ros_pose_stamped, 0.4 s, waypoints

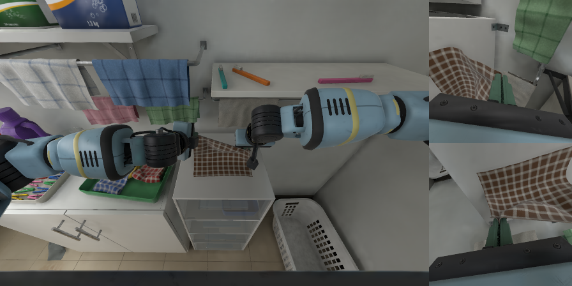R 533 -121 1027, 53 0 -85, 0 100 0, 3. L 556 74 1060, 83 -23 -50, 48 -14 87, 2. Base. Head 0 43. Camera 151 0 1398, 73 0 -68, 0 -100 0
right_pose: {position: {x: 0.5333, y: -0.1207, z: 1.0271}, orientation: {x: 0.002, y: 0.962, z: 0.000, w: 0.274}}
right_gripper: {position: 0.0025}
left_pose: {position: {x: 0.5562, y: 0.0743, z: 1.0597}, orientation: {x: 0.693, y: 0.520, z: 0.303, w: 0.397}}
left_gripper: {position: 0.0019}
base: {forward: 0.0000, left: 0.0000, turn_left: 0.000}
head: {pan: 0.001, tilt: 0.749}

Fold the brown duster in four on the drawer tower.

right_pose: {position: {x: 0.5364, y: -0.1209, z: 1.0242}, orientation: {x: 0.003, y: 0.960, z: 0.000, w: 0.279}}
right_gripper: {position: 0.0000}
left_pose: {position: {x: 0.5616, y: 0.0751, z: 1.0567}, orientation: {x: 0.693, y: 0.520, z: 0.304, w: 0.397}}
left_gripper: {position: 0.0001}
base: {forward: 0.0000, left: 0.0001, turn_left: 0.000}
head: {pan: -0.002, tilt: 0.748}
